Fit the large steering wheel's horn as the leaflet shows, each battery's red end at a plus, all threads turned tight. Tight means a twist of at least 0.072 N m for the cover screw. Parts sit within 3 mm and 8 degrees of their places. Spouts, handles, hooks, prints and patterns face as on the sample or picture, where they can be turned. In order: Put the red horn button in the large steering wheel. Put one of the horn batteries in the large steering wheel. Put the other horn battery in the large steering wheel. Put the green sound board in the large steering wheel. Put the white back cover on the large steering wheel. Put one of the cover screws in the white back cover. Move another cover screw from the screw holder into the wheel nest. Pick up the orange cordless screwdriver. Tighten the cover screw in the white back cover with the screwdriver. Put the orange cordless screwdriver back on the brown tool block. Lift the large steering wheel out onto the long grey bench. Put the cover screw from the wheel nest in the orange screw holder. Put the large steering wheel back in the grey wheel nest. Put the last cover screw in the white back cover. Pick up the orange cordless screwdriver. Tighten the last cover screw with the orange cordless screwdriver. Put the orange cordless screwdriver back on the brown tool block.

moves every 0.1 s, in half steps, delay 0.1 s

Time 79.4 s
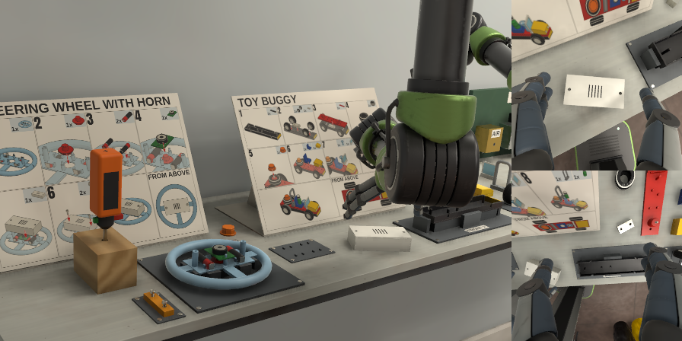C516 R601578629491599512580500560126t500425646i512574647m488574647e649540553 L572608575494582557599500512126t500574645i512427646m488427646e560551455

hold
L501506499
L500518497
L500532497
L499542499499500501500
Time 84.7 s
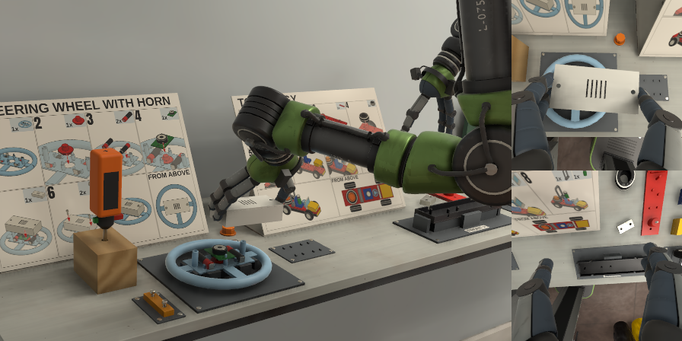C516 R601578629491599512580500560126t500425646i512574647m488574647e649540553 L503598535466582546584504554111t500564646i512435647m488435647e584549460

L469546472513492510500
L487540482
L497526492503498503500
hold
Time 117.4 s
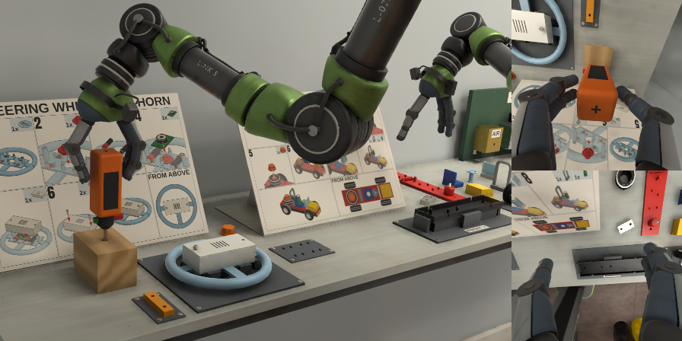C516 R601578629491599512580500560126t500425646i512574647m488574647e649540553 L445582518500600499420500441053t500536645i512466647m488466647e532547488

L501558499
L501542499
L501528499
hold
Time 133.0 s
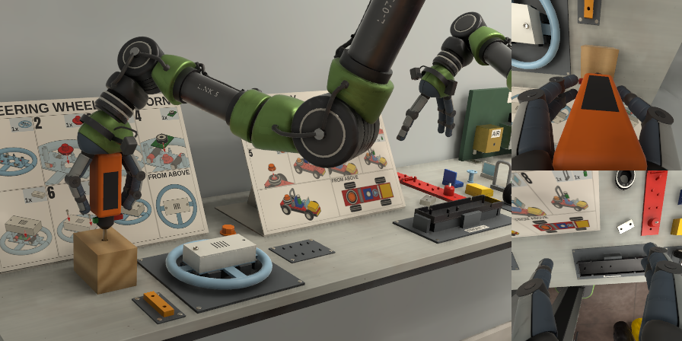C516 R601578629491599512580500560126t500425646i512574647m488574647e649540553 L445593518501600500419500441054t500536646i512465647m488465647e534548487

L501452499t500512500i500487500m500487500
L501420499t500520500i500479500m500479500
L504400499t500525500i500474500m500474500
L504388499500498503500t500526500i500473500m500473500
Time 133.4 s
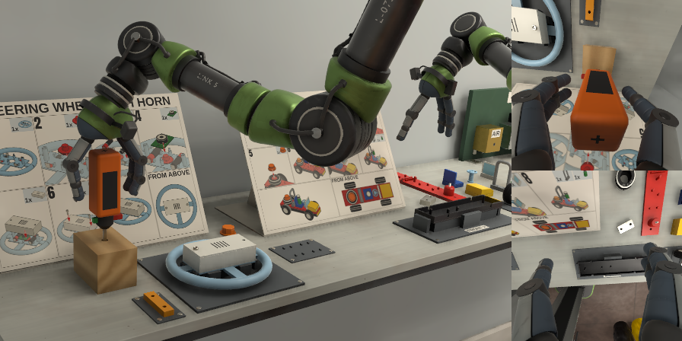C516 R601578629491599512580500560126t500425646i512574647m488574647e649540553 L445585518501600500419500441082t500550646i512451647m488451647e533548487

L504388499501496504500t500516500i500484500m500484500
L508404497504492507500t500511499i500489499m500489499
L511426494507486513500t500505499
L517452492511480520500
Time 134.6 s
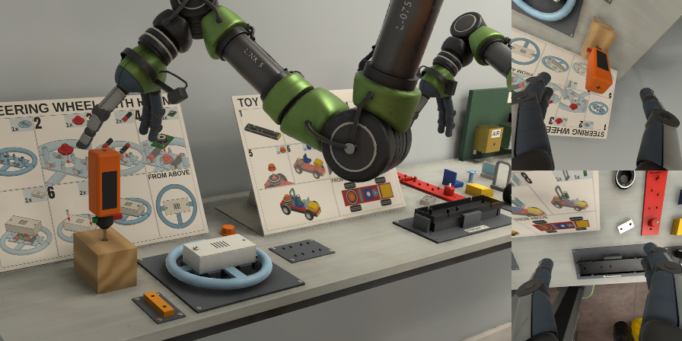C516 R601578629491599512580500560126t500425646i512574647m488574647e649540553 L451564516465592516449495414126t500574645i512427647m488427647e545551482

L524510496528468523500
L523514497527468521500
L521516499528468520500
L521518499530468513500
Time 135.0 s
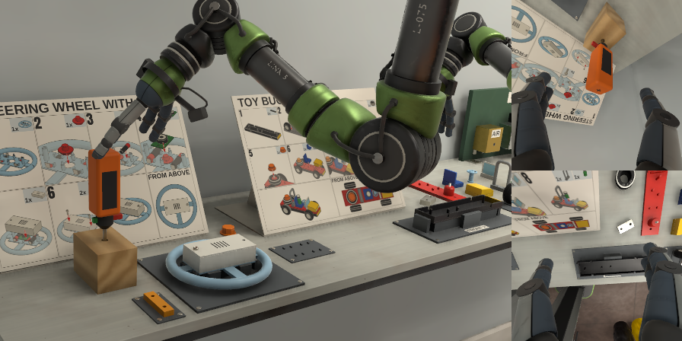C516 R601578629491599512580500560126t500425646i512574647m488574647e649540553 L454566516449583522466504406126t500574645i512427647m488427647e554553477

L523518500531466509500
L524520501531466500500
L523522503531464494500
L524524504530466490500
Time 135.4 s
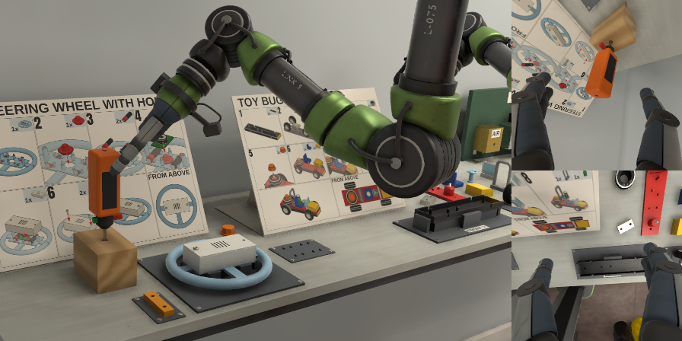C516 R601578629491599512580500560126t500425646i512574647m488574647e649540553 L458569517441577525484520403126t500574645i512427647m488427647e559553473

L524526504530464487500
L524526504530466485500
L524528504530464485500
L524528504530466485500
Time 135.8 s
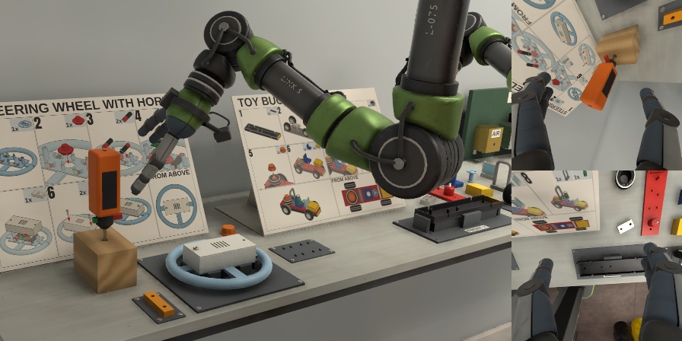C516 R601578629491599512580500560126t500425646i512574647m488574647e649540553 L462574518441576526506537407126t500574645i512427647m488427647e560553472

L525528506531466486500
L524526507531466486500
L524526507531466486500
L524528507530466485500
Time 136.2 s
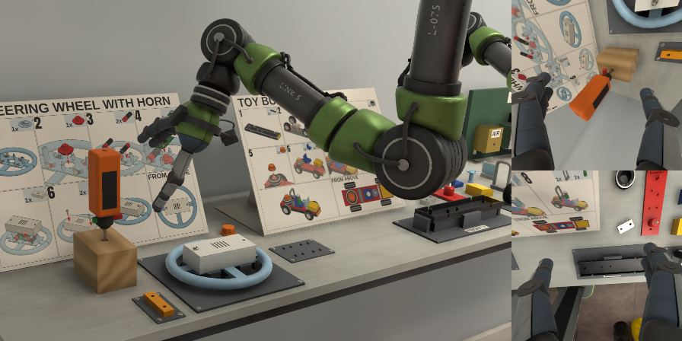C516 R601578629491599512580500560126t500425646i512574647m488574647e649540553 L465578519442576528525550417126t500574645i512427647m488427647e561553472

L525528506530466485500
L527528507530466485500
L525528509531466483500
L525526509531466483500
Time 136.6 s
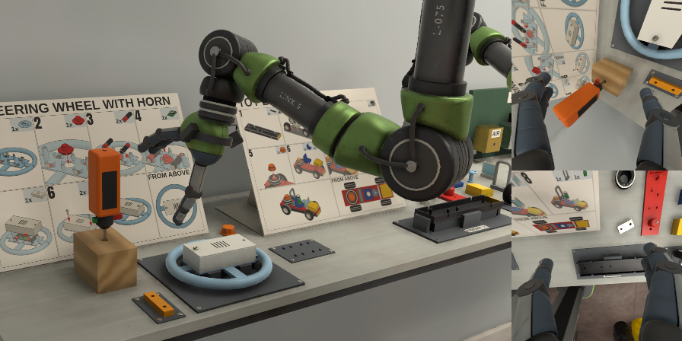C516 R601578629491599512580500560126t500425646i512574647m488574647e649540553 L470583521443576530547561436126t500574645i512427647m488427647e563553470

L525526509531466483500
L527526507528466483500
L527524507530466482500
L527522507530466482500
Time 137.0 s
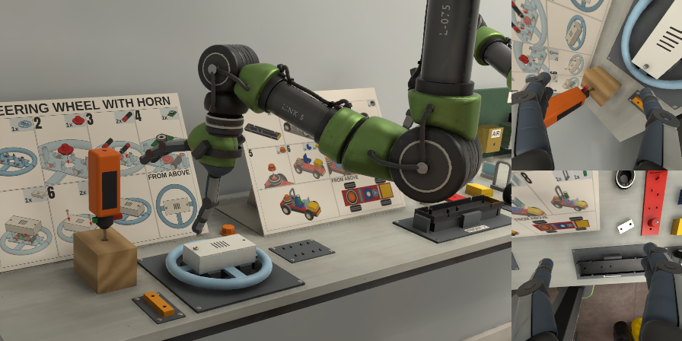C516 R601578629491599512580500560126t500425646i512574647m488574647e649540553 L474588522444577532564564459126t500574645i512427647m488427647e566553469

L527520507531466483500
L527518507530466482500
L528516509530466482500
L527514507527468479500
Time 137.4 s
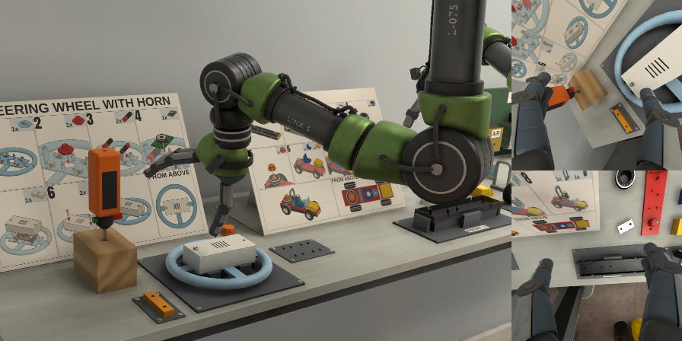C516 R601578629491599512580500560126t500425646i512574647m488574647e649540553 L478592524445577534577562484126t500574645i512427647m488427647e569552467

L527514507527468476500
L524514507527470473500
L525516506526472472500
L525516506524472470500
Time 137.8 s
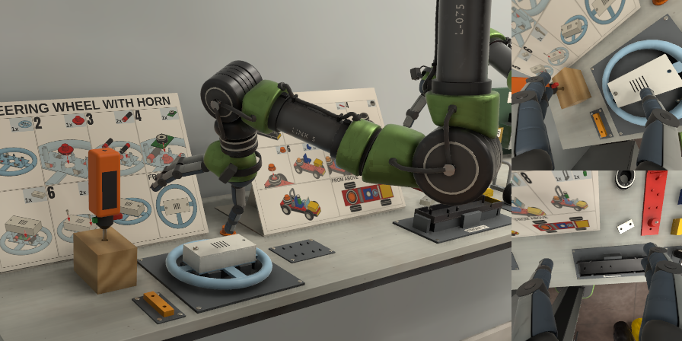C516 R601578629491599512580500560126t500425646i512574647m488574647e649540553 L482594526450579536586551509126t500574645i512427647m488427647e572552466

L525516506524472470500
L525518506524472470500
L525518506524470470500
L525516506524470470500
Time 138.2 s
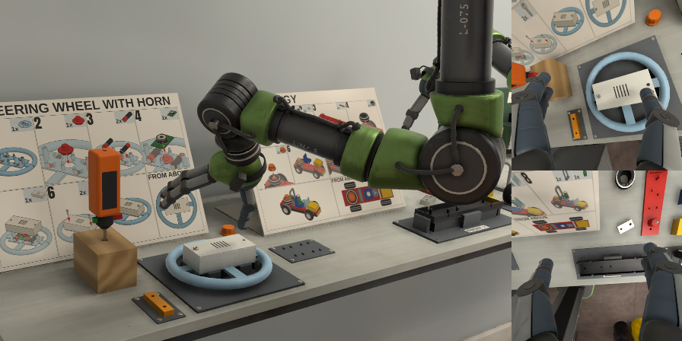C516 R601578629491599512580500560126t500425646i512574647m488574647e649540553 L487598527458582539590533529126t500574645i512427647m488427647e574552466

L527516507524470470500
L528514506524470473500
L525512506523470475500
L521510504518474479500
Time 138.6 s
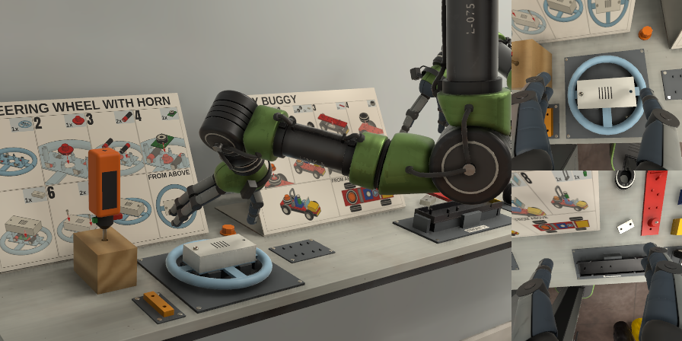C516 R601578629491599512580500560126t500425646i512574647m488574647e649540553 L491600528463582543588515546126t500574645i512427647m488427647e577551466

L517510503514480483500
L511506500
hold
L501500499503498500500
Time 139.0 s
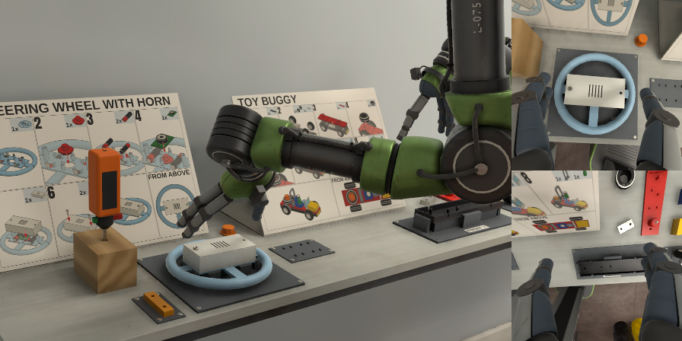C516 R601578629491599512580500560126t500425646i512574647m488574647e649540553 L494602529467582546582501558126t500574645i512427647m488427647e580550466

hold
hold
L501498499
L501506499
L501518499500502500500
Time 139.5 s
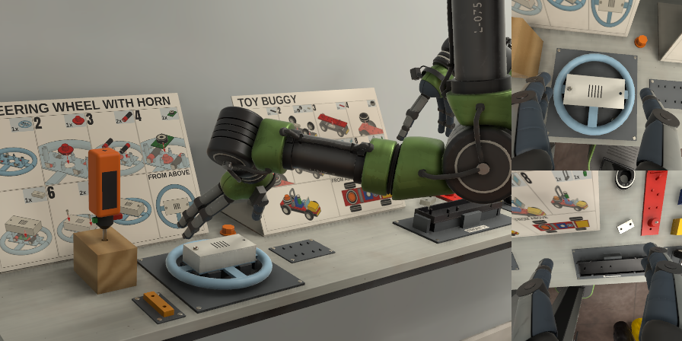C516 R601578629491599512580500560126t500425646i512574647m488574647e649540553 L494602529466582547581500559126t500574645i512427647m488427647e580550466

L500532497
L499542499
L499546499
L499544499
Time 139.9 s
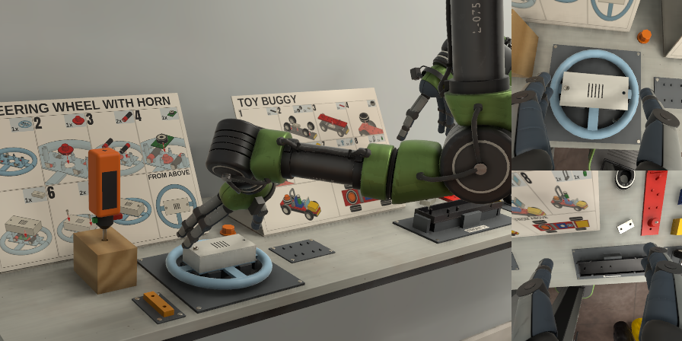C516 R601578629491599512580500560126t500425646i512574647m488574647e649540553 L494608529467582547582500558126t500574645i512427647m488427647e580551466

L501538499
L501530499
L503522497
hold
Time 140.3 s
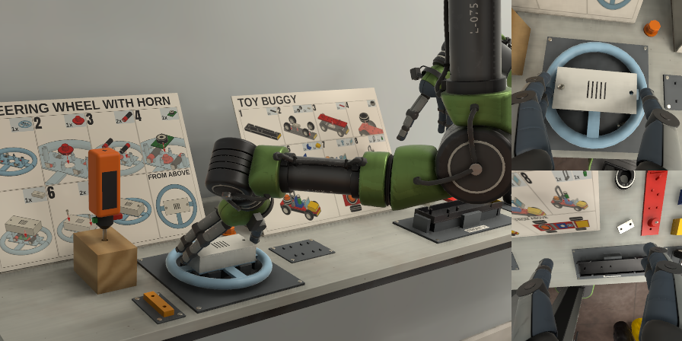C516 R601578629491599512580500560126t500425646i512574647m488574647e649540553 L494614529467582547582500558126t500574645i512427647m488427647e578551466

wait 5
L499500499
hold
hold
hold
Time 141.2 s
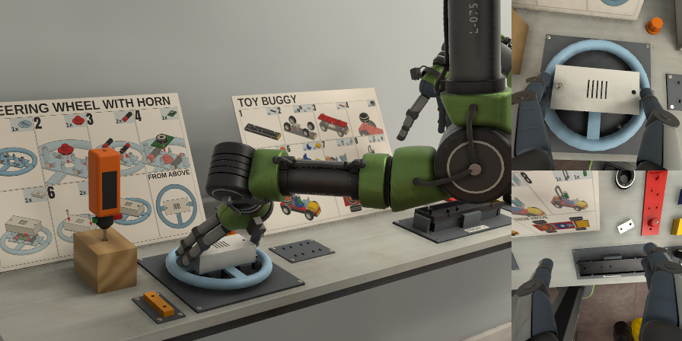C516 R601578629491599512580500560126t500425646i512574647m488574647e649540553 L494615529467582547582500558126t500574645i512427647m488427647e578551467

Lt500495500i500504500m500504500
Li500505500m500505500
Lt500495500m500505500
Lt500495500i500504500m500504500
Lt500495500i500504500m500504500
Lt500500501i500504500m500504500
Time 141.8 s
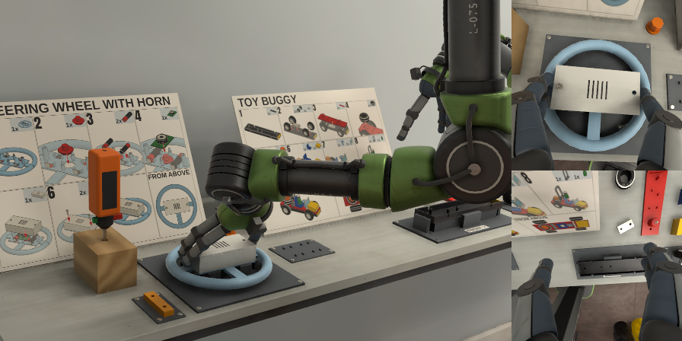C516 R601578629491599512580500560126t500425646i512574647m488574647e649540553 L493615529467582547582500558117t500568645i512434647m488434647e578551467

Lt500501501i500504500m500504500
Lt500493502i500503501m500503501
Lt500480502i500510502m500510502
Lt500469502i500518503m500518503
Lt500468502i500523503m500523503
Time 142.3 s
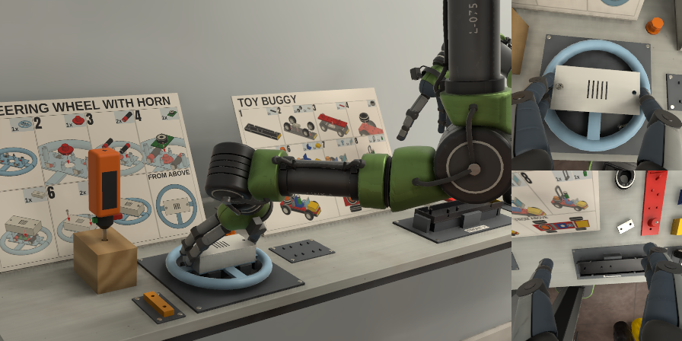C516 R601578629491599512580500560126t500425646i512574647m488574647e649540553 L494615529467582547582500558113t500566646i512436647m488436647e578551467

Lt500471502m500524503
Li500524503
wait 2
L499494499
L499490499
L500484497
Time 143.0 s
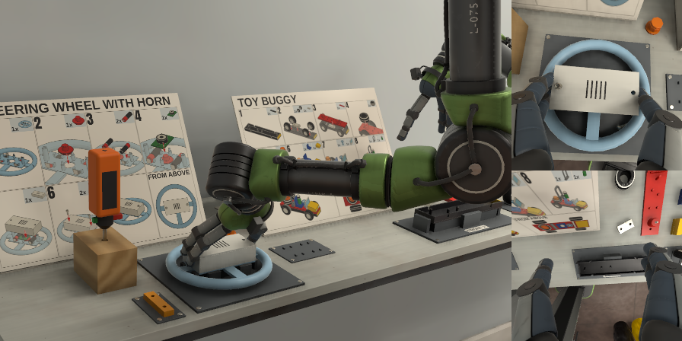C516 R601578629491599512580500560126t500425646i512574647m488574647e649540553 L494615529467582547581500558110t500563646i512436647m488436647e578551467

L499478496
L500474497
L501474499
L501474499
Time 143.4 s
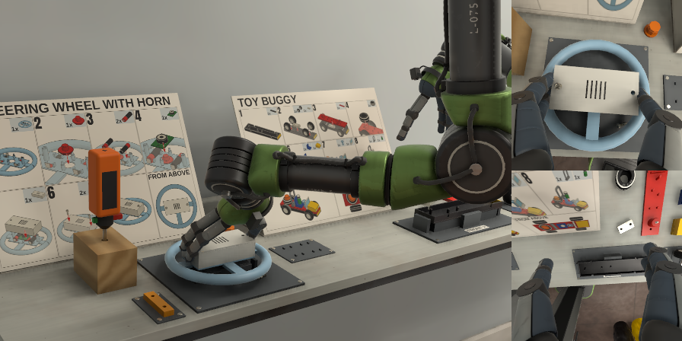C516 R601578629491599512580500560126t500425646i512574647m488574647e649540553 L493612529467582547581500558110t500563646i512435647m488435647e579551466

L501478499
L501482499
hold
hold
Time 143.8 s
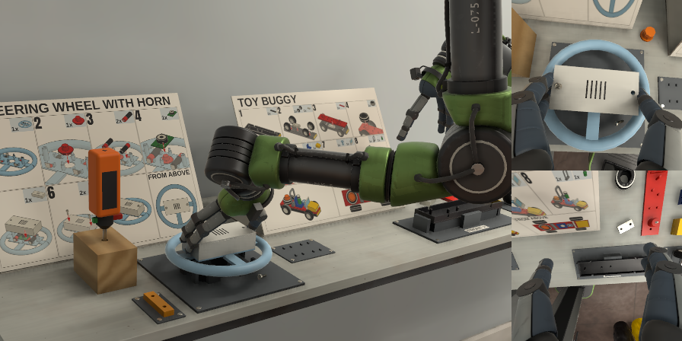C516 R601578629491599512580500560126t500425646i512574647m488574647e649540553 L493609529467582547582500558110t500563646i512435647m488435647e579551466

hold
L511496506500508500500
L523496514500518500500
L538496527499528501500
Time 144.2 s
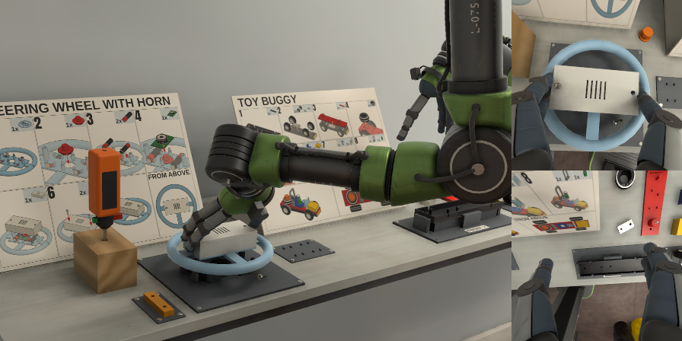C516 R601578629491599512580500560126t500425646i512574647m488574647e649540553 L494609530468582547583500556110t500563646i512435647m488435647e579551466

L549494538499536501500
L561494547499542501500
L568492551500544500500
L575492555500542500500
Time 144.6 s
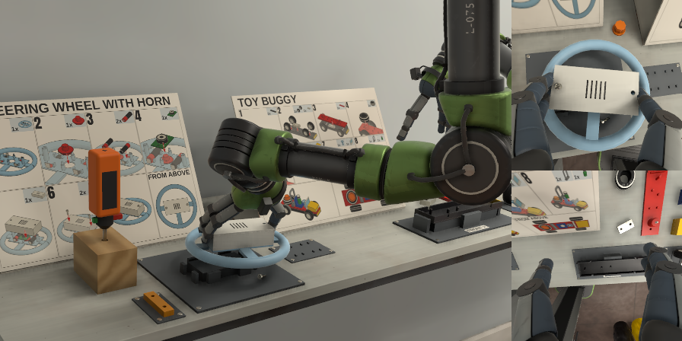C516 R601578629491599512580500560126t500425646i512574647m488574647e649540553 L503608537477582552593501538110t500563646i512435647m488435647e577551465

L579492557501540499500
L582494560503536500500
L583494558503534500500
L585496560500530500500
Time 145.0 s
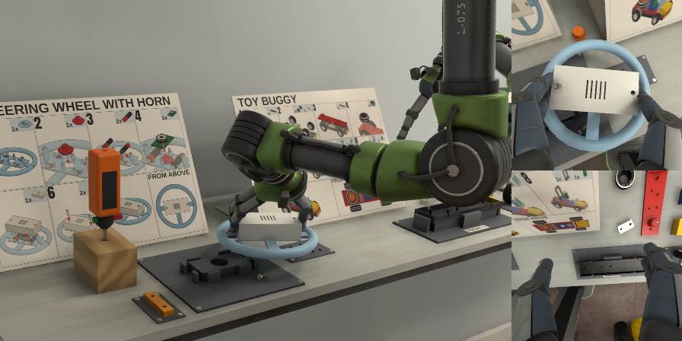C516 R601578629491599512580500560126t500425646i512574647m488574647e649540553 L516607547490582556599501516110t500563646i512435647m488435647e574551463

L586496558500526500500
L586498558500522500500
L589498555501518499500
L588500554501514499500
